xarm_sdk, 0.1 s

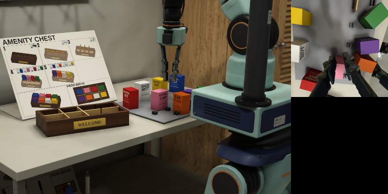R 493 -157 987, 0 0 -100, -91 -42 0, 20. Base. Camera -745 1118 1389, 71 -66 -26, -68 -74 2
arm.set_servo_cartesian([492.9, -156.7, 986.8, 179.8, 0.0, -65.2])
arm.set_gripper_position(123)
base.move(0.0, 0.0, 0.0)

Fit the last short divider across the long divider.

arm.set_servo_cartesian([483.9, -210.6, 987.9, 180.2, -0.4, -72.7])
